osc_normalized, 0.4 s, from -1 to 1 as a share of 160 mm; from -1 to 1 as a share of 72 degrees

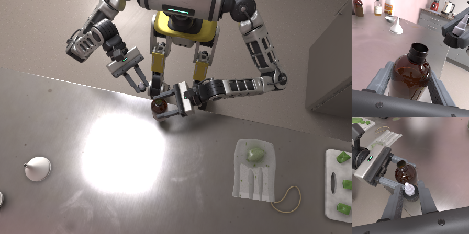R 414 -60 202, 49 64 -60, 79 -61 0, 27. L 450 4 134, 40 -87 -29, -91 -41 0, 60. Camera 757 134 1015, -31 -7 -95, -22 98 0

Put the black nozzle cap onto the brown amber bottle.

[-0.132, 0.079, 0.130, -0.002, -0.001, 0.014, 0.72, -0.139, -0.033, -0.001, 0.000, 0.000, -0.022, 0.16]
